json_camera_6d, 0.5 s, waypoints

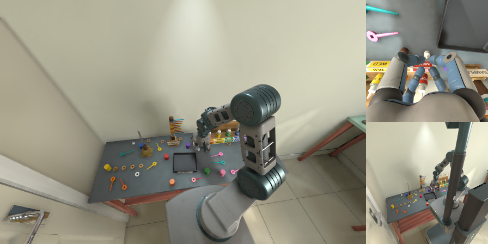R 106 151 846, -2 55 83, -79 -52 32, 23, tips 0 -21 157, 21 0 157, 0 21 158, -21 0 157. Base. Camera 788, 0 -68 -73
{"arm": {"position": [0.106, 0.151, 0.846], "rotation": [-0.609, 0.655, -0.447, -0.793, -0.517, 0.322], "gripper": 0.023, "thumb": [0.000, -0.021, 0.157], "index": [0.021, 0.000, 0.157], "middle": [0.000, 0.021, 0.158], "ring": [-0.021, 0.000, 0.157]}, "base": [0.000, 0.000, 0.000]}

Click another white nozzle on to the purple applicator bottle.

{"arm": {"position": [0.106, 0.173, 0.871], "rotation": [-0.609, 0.655, -0.448, -0.793, -0.517, 0.322], "gripper": 0.013, "thumb": [0.000, -0.017, 0.157], "index": [0.017, 0.000, 0.157], "middle": [0.000, 0.015, 0.157], "ring": [-0.017, 0.000, 0.157]}, "base": [0.000, 0.000, 0.000]}
